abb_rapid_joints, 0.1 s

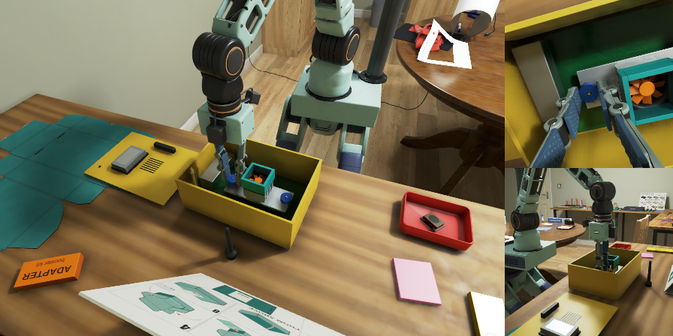R joints 20 24 1 102 -1 54 -12, 486 -155 63, 1 0 -100, 11 99 0, 25. Torso joints 230. Base. Camera 905 56 545, -66 -25 -71, -32 95 -4
MoveAbsJ [19.7,23.8,1.2,102.1,-0.7,53.7,-11.7], vmax, fine, tool0;
g_MoveTo 25.3;
Set_torso [229.5];
Set_base [0.0,0.0,0.0];

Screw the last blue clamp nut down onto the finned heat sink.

MoveAbsJ [14.8,24.2,-5.1,101.7,2.8,53.8,15.4], vmax, fine, tool0;
g_MoveTo 0.0;
Set_base [-0.1,-0.1,0.0];
